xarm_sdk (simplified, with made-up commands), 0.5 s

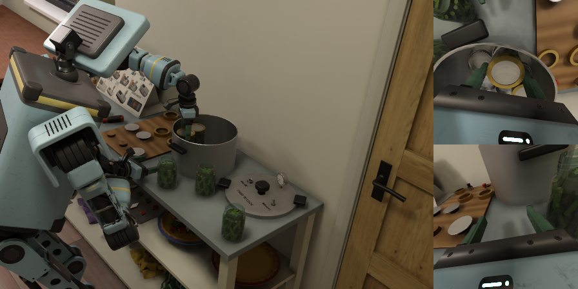R 412 113 44, 92 34 -20, 35 -94 -2, 86. L 566 127 147, 0 -1 -100, 22 98 -1, 72. Base. Camera -151 -1441 1082, 42 76 -49, 89 -44 7
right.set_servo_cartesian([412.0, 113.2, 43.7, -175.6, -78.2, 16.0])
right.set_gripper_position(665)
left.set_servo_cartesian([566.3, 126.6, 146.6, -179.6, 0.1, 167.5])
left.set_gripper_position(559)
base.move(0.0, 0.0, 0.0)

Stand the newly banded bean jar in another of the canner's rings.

right.set_servo_cartesian([411.7, 113.1, 44.1, -175.5, -78.3, 15.9])
left.set_servo_cartesian([566.3, 126.6, 129.5, -179.6, 0.1, 167.5])
left.set_gripper_position(490)
base.move(-0.1, 0.0, 0.0)
